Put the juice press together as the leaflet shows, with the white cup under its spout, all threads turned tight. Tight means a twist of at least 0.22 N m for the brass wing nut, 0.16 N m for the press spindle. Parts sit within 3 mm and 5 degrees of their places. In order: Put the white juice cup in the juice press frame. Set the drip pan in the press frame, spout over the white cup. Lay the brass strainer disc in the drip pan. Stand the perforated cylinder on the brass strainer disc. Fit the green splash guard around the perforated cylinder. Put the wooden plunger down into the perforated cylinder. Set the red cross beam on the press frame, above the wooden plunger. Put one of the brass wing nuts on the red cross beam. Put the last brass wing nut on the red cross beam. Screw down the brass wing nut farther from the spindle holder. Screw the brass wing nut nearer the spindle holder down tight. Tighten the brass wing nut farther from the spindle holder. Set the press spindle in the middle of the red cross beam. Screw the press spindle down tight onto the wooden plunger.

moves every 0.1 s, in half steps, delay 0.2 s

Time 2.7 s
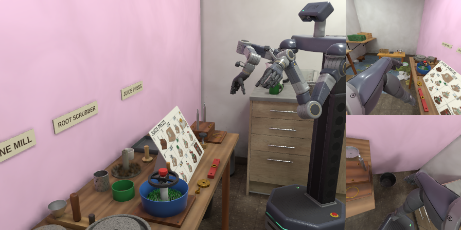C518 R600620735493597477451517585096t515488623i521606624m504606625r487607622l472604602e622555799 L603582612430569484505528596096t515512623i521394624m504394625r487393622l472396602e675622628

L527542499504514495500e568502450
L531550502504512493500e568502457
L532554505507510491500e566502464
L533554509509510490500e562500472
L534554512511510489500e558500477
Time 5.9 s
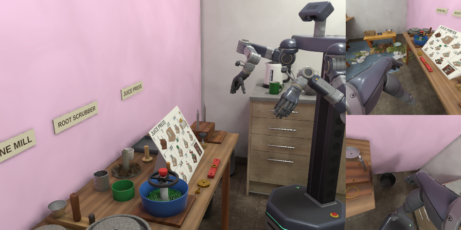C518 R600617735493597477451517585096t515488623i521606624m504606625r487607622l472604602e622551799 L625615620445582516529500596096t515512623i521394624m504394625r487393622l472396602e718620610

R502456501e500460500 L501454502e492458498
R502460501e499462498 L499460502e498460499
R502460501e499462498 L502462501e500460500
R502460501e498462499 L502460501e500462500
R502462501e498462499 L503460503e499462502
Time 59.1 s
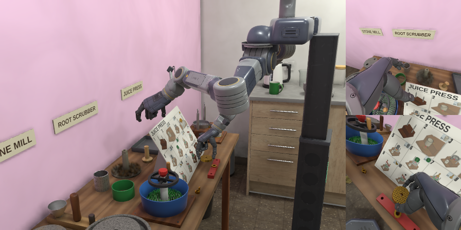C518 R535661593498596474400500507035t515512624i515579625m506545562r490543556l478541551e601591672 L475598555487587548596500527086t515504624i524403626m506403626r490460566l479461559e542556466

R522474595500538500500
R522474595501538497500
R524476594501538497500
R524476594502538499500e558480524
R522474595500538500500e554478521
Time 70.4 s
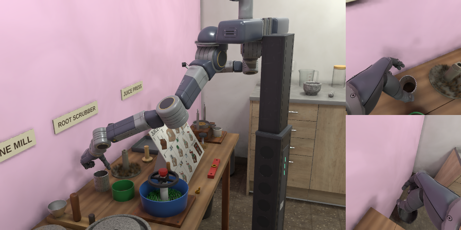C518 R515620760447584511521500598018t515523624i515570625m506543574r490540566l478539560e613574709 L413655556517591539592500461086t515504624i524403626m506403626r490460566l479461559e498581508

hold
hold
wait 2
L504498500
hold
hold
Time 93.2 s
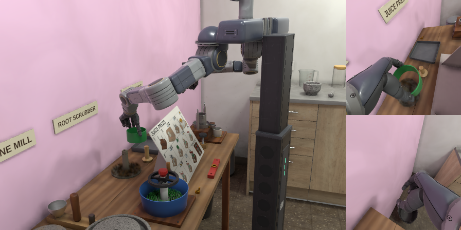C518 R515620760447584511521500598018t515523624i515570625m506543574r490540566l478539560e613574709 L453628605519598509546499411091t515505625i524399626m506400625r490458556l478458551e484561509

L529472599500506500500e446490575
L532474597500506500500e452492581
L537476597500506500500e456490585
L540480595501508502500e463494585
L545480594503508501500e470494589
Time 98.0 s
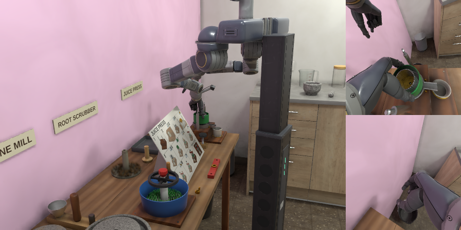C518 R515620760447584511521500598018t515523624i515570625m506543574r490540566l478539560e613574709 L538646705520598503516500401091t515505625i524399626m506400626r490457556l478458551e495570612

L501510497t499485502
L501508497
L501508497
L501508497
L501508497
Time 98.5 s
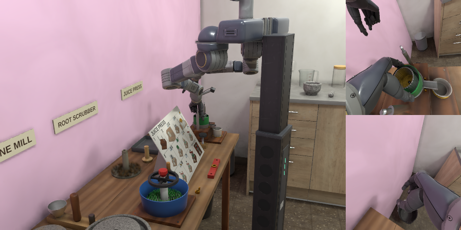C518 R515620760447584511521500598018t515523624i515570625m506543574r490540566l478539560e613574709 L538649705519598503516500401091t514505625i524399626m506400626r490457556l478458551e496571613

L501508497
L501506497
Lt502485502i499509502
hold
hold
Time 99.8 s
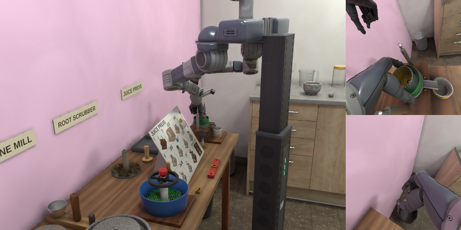C518 R515620760447584511521500598018t515523624i515570625m506543574r490540566l478539560e613574709 L538651705519598503516500401096t515509624i524397625m506398626r490457556l478458551e497573613

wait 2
Li500496498
Li500495498
Li500494498
hold
Li500497499
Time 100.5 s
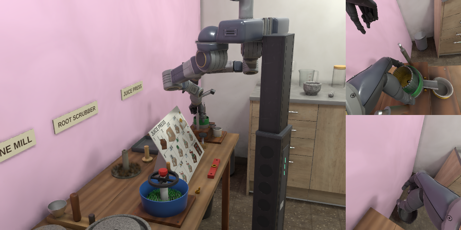C518 R515620760447584511521500598018t515523624i515570625m506543574r490540566l478539560e613574709 L538652705519598503516500401096t515511623i524398625m506395626r490457556l478458551e497573613

Li500501500
hold
hold
hold
hold
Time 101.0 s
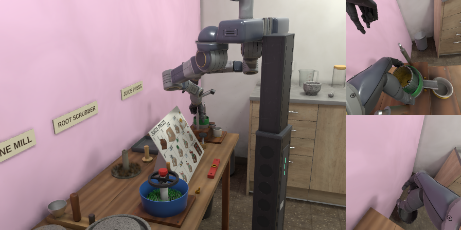C518 R515620760447584511521500598018t515523624i515570625m506543574r490540566l478539560e613574709 L538652705519598503516500401096t515511623i524395624m506395626r490457556l478458551e497573613

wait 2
L500488496
L500472496
L498464497t500501500r500501502l500501501
L498466497i500499500m500499500r500500504l500502505
L500476496r500501504l500501504
Lm500499499l501502504
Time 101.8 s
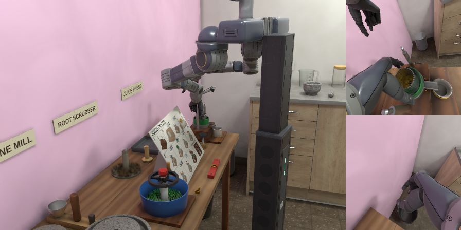C518 R515620760447584511521500598018t515523624i515570625m506543574r490540566l478539560e613574709 L538646705519598503516500401096t515512623i524395624m506395626r490457557l478459551e495570612

Lm500499499r500503504l501501504
Lr500502504l501501504
Lr500501504l500499503
L500506496r500500502l500500502
L501518495r500500502l500500501e506504503
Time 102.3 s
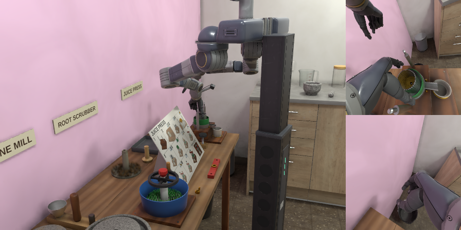C518 R515620760447584511521500598018t515523624i515570625m506543574r490540566l478539560e613574709 L538644705519598503516500401096t515512623i524394624m506394625r490460564l479461558e494570612

L502524496501500497500
L502522496
L502518496
L502516496
L502510496
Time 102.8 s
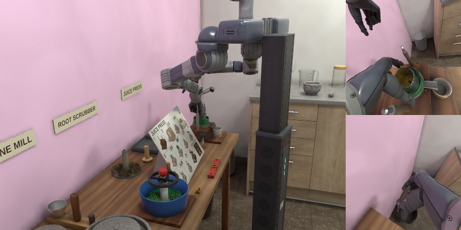C518 R515620760447584511521500598018t515523624i515570625m506543574r490540566l478539560e613574709 L538649705521598503516500401096t515512623i524394624m506394625r490460566l479461560e496572612

hold
L502502496
hold
Lt501498501m500501500
Lt500491501i500509501m500510500
Li500511501m500512500
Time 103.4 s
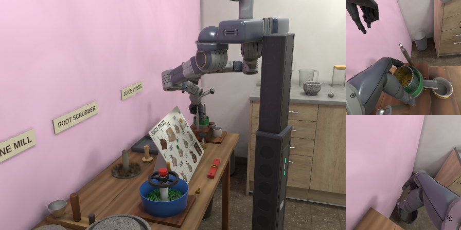C518 R515620760447584511521500598018t515523624i515570625m506543574r490540566l478539560e613574709 L538651705520598504516500401096t515512623i524394624m506394625r490460565l479461559e497573612

Lt500495501i500506500m500505500
Lt501497502i500500501
Lt501489504i500503501m500503500r500500499l500500499
Lt500483504i499508502m500507501r500500497l501500497
Lt500481503i499511501m500510500
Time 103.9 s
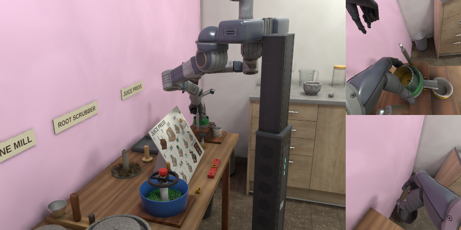C518 R515620760447584511521500598018t515523624i515570625m506543574r490540566l478539560e613574709 L538651705520598504516500401094t515509624i524399625m506400625r490460565l479461559e497573612

Li499510502r500500497l501499497
Li499510502r500500497l501499497
hold
Lr500500497l500500498
hold
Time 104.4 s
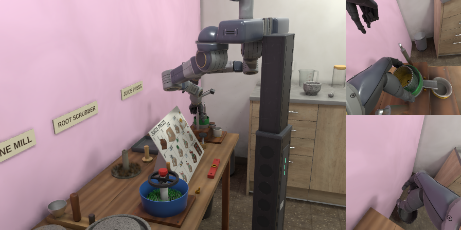C518 R515620760447584511521500598018t515523624i515570625m506543574r490540566l478539560e613574709 L538651705521598503516500401090t515506625i524400625m506401625r490460561l479460555e497573612

Lt499483503r500499497l500500498
hold
L502500499
L501500502r499499499l500499499
L501500502
hold
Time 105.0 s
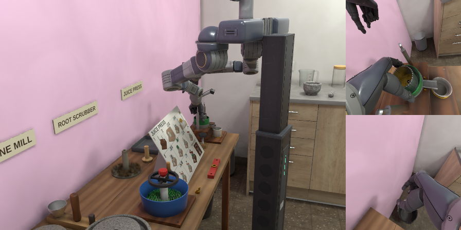C518 R515620760447584511521500598018t515523624i515570625m506543574r490540566l478539560e613574709 L539651705521598503516500401091t515507624i523401626m506402625r491459557l479460552e497573612

Lt500482503r500499499l500499499
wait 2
Lt500488502i500506501m500506500r500499500
Lt500497501i500502500m500502500r499500500
Lt500501500i500499500m500499500r500501500
Lt500502499i500498500m500498500r500501500
Lt500502499i500496500m500496500
Li500496499m500496500
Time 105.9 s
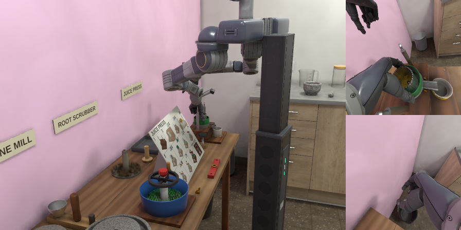C518 R515620760447584511521500598018t515523624i515570625m506543574r490540566l478539560e613574709 L539651706521598503516500401094t515509624i524400625m506401625r490458556l478458551e498573613

L501498497m500496500r500500501l500500501
Lt500501500m500495500r500501504l500502504
Lt500501500i500499500m500497500r500501503l500501503
Li500499500r500501506l501502505
Ll501500503
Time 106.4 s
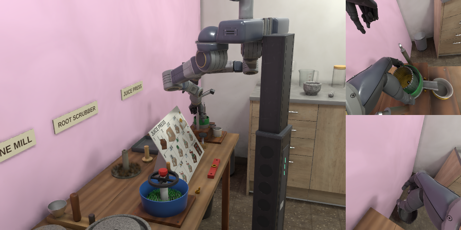C518 R515620760447584511521500598018t515523624i515570625m506543574r490540566l478539560e613574709 L538652706521598503516500401096t515511623i524395624m506395625r490459558l478460553e498573613

Lr500501504l500500503
Lr500500503l500500502
Lr500500503
Lr500500503
Lr500499503l501500501
Lr500499503
hold
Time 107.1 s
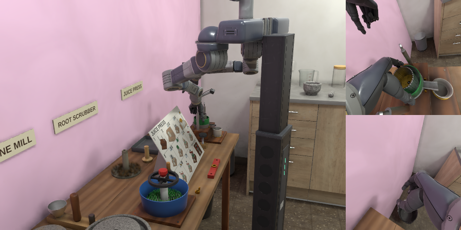C518 R515620760447584511521500598018t515523624i515570625m506543574r490540566l478539560e613574709 L538651706520598504516500401096t515512623i524394624m506394625r490460566l479460559e498573613

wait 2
L502498496
L500484496
L498468497
L498464497r500500499
L500470496e490480503
L500482496e495486503
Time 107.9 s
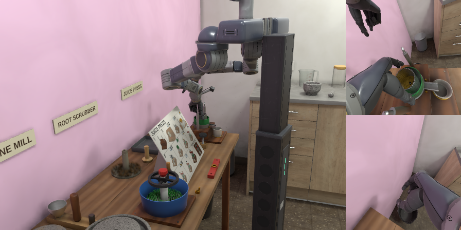C518 R515620760447584511521500598018t515523624i515570625m506543574r490540566l478539560e613574709 L538646706521598504516500401096t515512623i524394624m506394625r490459567l479460559e495571612

hold
Ll500500501
hold
Ri500501500
Rt500495501i501506501m500500505
Rt500486502i502516502m499505523
Rt500473501i505526501m498528544
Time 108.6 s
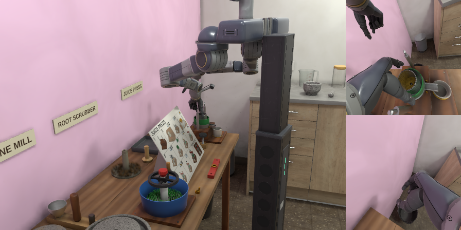C518 R515620760447584511521500598020t515523624i515571625m506543575r490540566l478539560e613574709 L538644706521598503516500401096t515512623i524394624m506394625r490460566l479460560e494569612

Rt500471498i506525499m498557544
Rt500479497i506520497m498556527
Rt500489497i504511497m503532507
Rt500495499i503505499m503515500
Rm502506500
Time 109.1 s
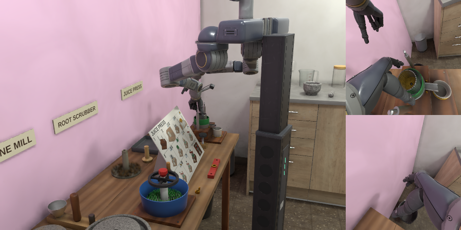C518 R515620760447584511521500598096t515490623i522604625m504600625r490540566l478539560e613574709 L538644706521598503516500401096t515512623i524394624m506394625r490460566l479460560e494569612

hold
hold
L501474497t500496501i500505501m500506500
L498446497t500489501i500512501m500513500
L492422493500502500500i500513500m500513500
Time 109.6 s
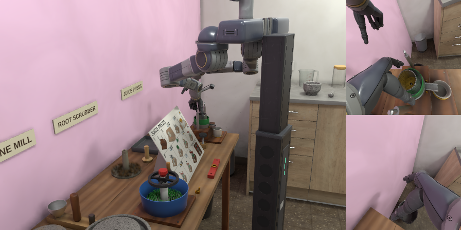C518 R515620760447584511521500598096t515488623i524606624m506606625r490540566l478539560e613574709 L538642706521598503516500401096t515511623i524396625m506395625r490460566l479460560e494568612

L480414486499504498500t500488500i500511500m500513500e465456488
L452430472499506498500t500489500i500511500m500513500e452462468
L423458459500506500500t500487500i500513500m500512500e442478448
L409490453501506497500t500491500i500507500m500507500e445498437
L405514451501506497500t500494500i500501500m500501500r500500499l500500499e455512433
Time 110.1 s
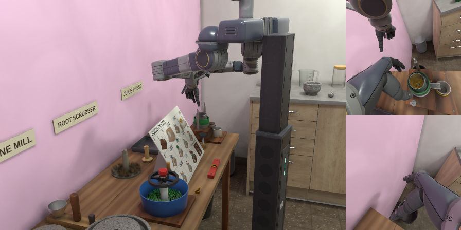C518 R515620760447584511521500598096t515488623i524606624m506606625r490540566l478539560e613574709 L528624701521598503513500401061t515493624i524416626m506417625r490460566l479460560e482559605

L407528450499506498500t500499500i500503500m500503500l500501500e464520433
L409530446500506500500t500497500m500504500e470522434
L415530440500506500500t500499500i500501500m500501500e474524430
L418530434499506498500t501491500i500503500m500503500r500500499l500500499e479526427
L422530427t500497500i500501500m501501500r500500501l500499500e484526424
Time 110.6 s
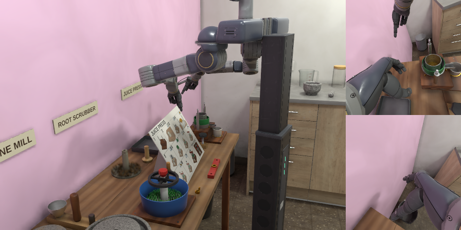C518 R515620760447584511521500598096t515488623i524606624m506606625r490540566l478539560e614574709 L502631687523597502507500400050t515486624i524422625m506422625r490460566l479461560e472564586

L425528421500504500500t500495500i500504500m500503500r499500500l500499499e489526424
L432526417500506500500t500502500i500501500m501500500r500500501l501500500e494526421
L437526414499506498500i500499500e500528424
L442524411499506498500i500499500m500499500e505526424
L445524407500506500500i500499500e509524423
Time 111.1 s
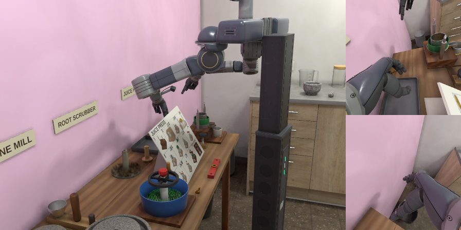C518 R515620760447584511521500598096t515488623i524606624m506606625r490540566l478539560e614574709 L483639666524597501503500400045t515483624i524424625m507423625r490460566l479461559e469571564

L446526406500506500500e514522428
L448524405500506500500e519520432
L450524404499506498500e520518438
L449524407499506498500e520516447
L453526414e520514459
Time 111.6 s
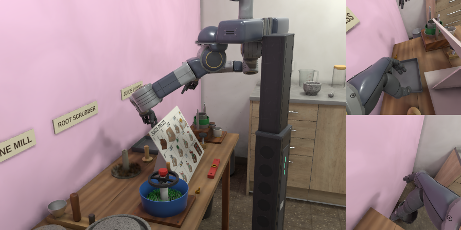C518 R515620760447584511521500598096t515488623i524606624m506606625r490540566l478539560e614574709 L468646641525597500498500400046t515484624i524423625m506423625r490460566l479461559e474577543

L459526424500504500500e517512469
L474528446500504500500
L486526471
L495516487
hold
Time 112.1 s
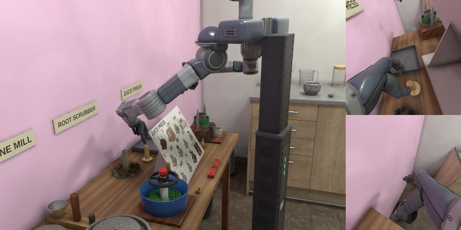C518 R515620760447584511521500598096t515488623i524606624m506606625r490540566l478539560e614574709 L459653624526597499495501400046t515484624i524423625m506423625r490460566l479461559e478581535

hold
hold
L502498499500502500500
hold
L502506499
L505520497
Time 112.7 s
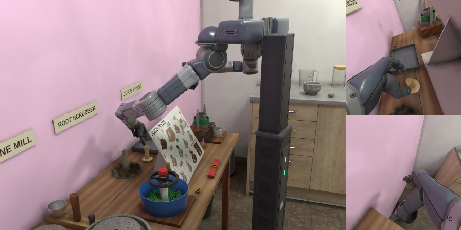C518 R515620760447584511521500598096t515488623i524606624m506606625r490540566l478539560e614574709 L458654624526597499494500400046t515484624i524423625m506423625r490460566l479461559e478581535

L506530499
L506530499
L505526497
L503522498
L503514498
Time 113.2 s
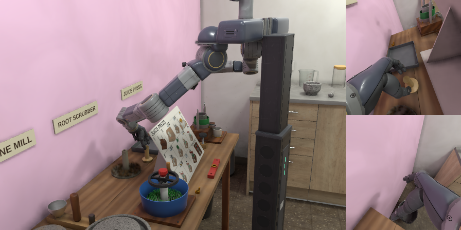C518 R515620760447584511521500598096t515488623i524606624m506606625r490540566l478539560e614574709 L459661624526597499494500400046t515484624i524423625m506423625r490460566l479461559e480585537

L502506499
hold
L502498499
hold
Lt500495500i500505500m500505500
hold
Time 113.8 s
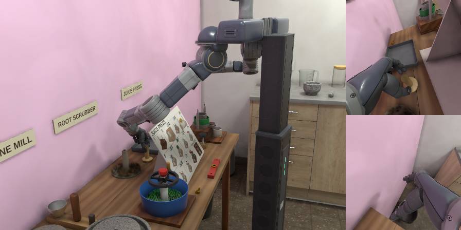C518 R515620760447584511521500598096t515488623i524606624m506606625r490540566l478539560e614574709 L459663624526597499494500400046t515484624i524423625m506423625r490460566l479461559e481586538

Lt500495500i500505500
Lt500496500i500505500m500505500
Lt500496500i500505500
Lt500496500i500505500m500504500
Lt500496500i500505500m500504500
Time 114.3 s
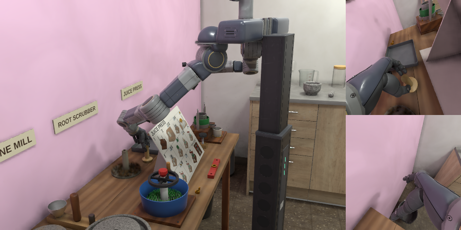C518 R515620760447584511521500598096t515488623i524606624m506606625r490540566l478539560e614574709 L459663624526597499494500400032t515477625i524431626m506430625r490460566l479461559e481586538

Lt500495500i500505500m500504500
Lt500495500i500506500m500504500
Lt500495500i500506500m500504500
Lt499500500i500504500m500504500
Li500500499m500504500
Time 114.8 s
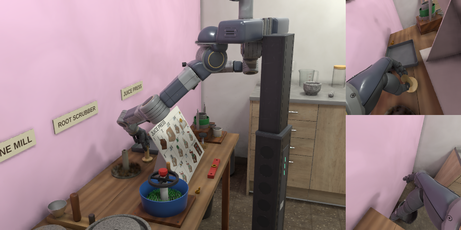C518 R515620760447584511521500598096t515488623i524606624m506606625r490540566l478539560e614574709 L459663624526597499494500400020t515472625i524437626m506436625r490460566l479461559e481586538

Lm500505500
Lm500505500
Lt501492498i499504499m500501499
Lt502483495i498509498m500504497r500500497l500500498
Lt502475492i498512497m499507496
